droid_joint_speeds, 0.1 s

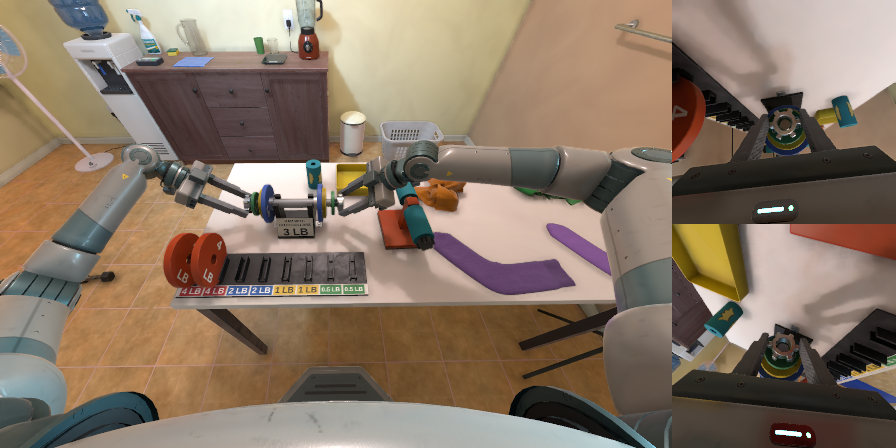R joints 84 41 -96 111 -99 39 154, 616 -29 94, 23 64 -73, -95 0 -31, 57. L joints 41 49 -30 90 -74 84 114, 614 267 89, 3 -79 -62, 100 1 4, 57. Torso joints 663. Base. Camera 133 0 577, 64 -1 -77, -1 -100 0

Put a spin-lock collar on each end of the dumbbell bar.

[0.00, -0.13, 0.11, -0.41, 1.01, 0.33, -0.50, 0.63, -0.28, 0.10, 0.19, 0.33, -0.16, -0.42, -0.38, 0.63, 0.000, 0.000, 0.000, 0.00]
